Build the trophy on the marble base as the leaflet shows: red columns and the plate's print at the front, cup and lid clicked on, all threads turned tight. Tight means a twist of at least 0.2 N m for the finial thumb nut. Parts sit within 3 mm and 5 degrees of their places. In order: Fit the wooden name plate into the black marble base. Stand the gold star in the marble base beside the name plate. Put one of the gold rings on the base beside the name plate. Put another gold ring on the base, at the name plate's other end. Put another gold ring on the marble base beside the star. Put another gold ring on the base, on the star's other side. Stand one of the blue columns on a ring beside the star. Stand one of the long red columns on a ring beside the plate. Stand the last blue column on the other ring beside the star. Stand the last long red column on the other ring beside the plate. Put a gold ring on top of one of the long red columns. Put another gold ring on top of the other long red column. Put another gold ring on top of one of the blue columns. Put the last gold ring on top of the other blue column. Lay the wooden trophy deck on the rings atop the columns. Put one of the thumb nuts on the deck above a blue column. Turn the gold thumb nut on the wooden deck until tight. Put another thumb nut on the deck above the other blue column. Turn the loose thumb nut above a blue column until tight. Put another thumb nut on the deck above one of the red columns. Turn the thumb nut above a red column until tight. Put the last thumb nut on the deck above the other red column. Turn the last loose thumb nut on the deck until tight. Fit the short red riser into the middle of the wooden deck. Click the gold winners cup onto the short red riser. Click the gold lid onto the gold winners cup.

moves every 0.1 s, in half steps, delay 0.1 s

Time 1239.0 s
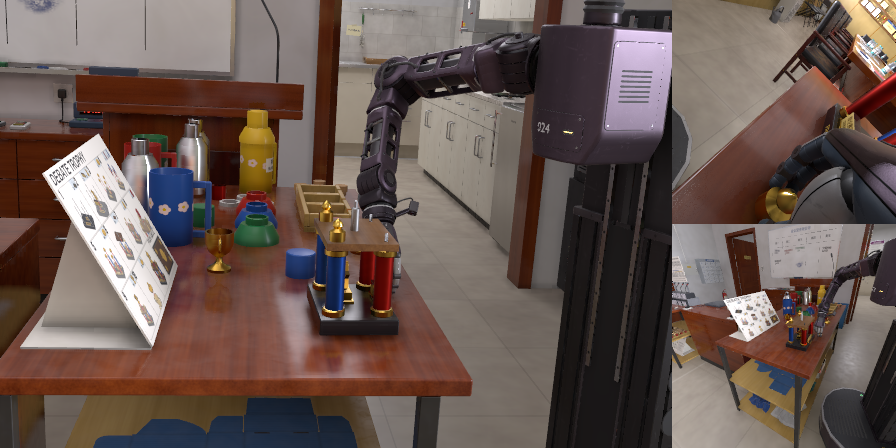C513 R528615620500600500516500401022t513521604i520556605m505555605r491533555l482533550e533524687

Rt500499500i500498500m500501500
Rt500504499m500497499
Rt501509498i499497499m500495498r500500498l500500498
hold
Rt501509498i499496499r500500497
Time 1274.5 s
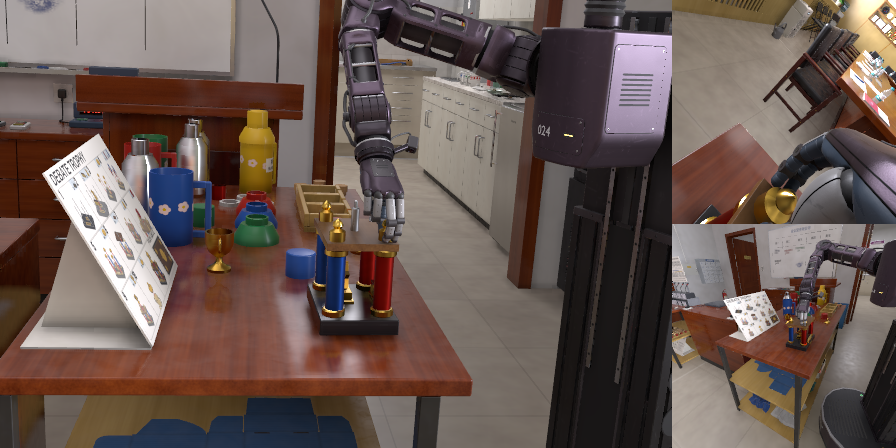C513 R522576567499600500528500404029t512518604i520560605m505560605r492534553l482533547e512489640

R502500502500464500500r500500502
R504500499500464500500
R504500497500440500500l500500501e494544489
R502500500500410500500t500504500i500497500m500497500
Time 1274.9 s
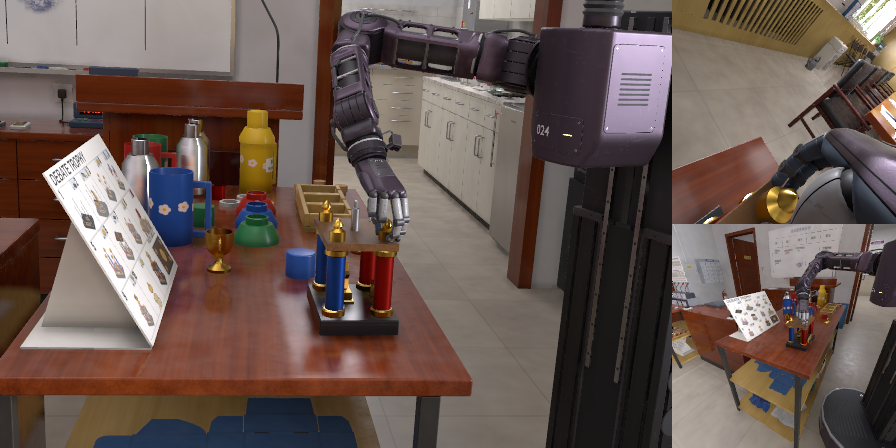C513 R522576568500600500553500415029t512518604i520560605m505560605r492534555l482533549e510502645

R502500500500392500500t500505500i500496500m500495500
R504500499500390500500t500505500i500496500m500495500e493528424
R504498497500422500500t500504500i500496500m500496500
Rt500505499i500499500m500498499
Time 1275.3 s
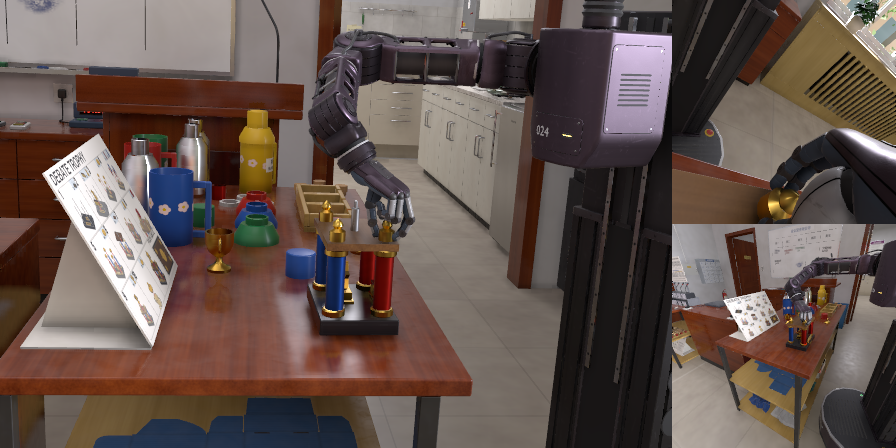C513 R522576568501600500596499474022t513521605i520556605m505555605r492534555l482533550e508510634

R504500499500528502500t500514496i500496499m500495498r500500498l500500498
R502500500500576502500t501521493i499493498m499493497
R502500500500598502500t502521493m499493497r500500497l501500498e507472568
R504500497500602502500t502519494i499492498m499491497l501500498
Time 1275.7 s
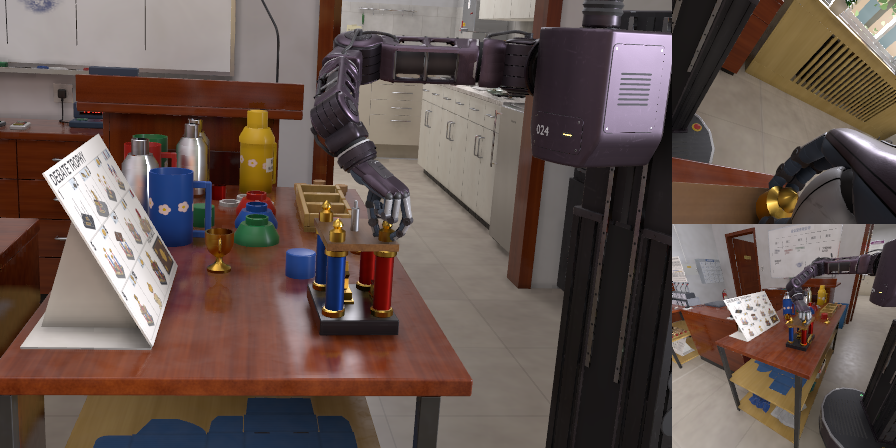C513 R522576568500600500585500447018t512524604i520554605m505555605r492534554l482533548e509510637

R504500497500590500500t503520493i499491497m500490496r500500498
R502500498498572500500r500500498l500500498e509442513
R501500496500560500500t503521493r500500498l500500498
R501500496500554500500r500500498
